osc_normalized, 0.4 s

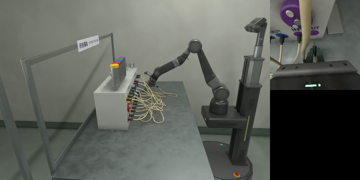R 687 -130 61, 57 -2 -82, -2 -100 1, 12. Base. Camera 566 1484 686, 12 -93 -36, -99 -11 -5

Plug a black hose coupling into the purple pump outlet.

[0.021, -0.002, 0.016, 0.000, 0.000, 0.000, 1.00, 0.000, 0.000, 0.000]
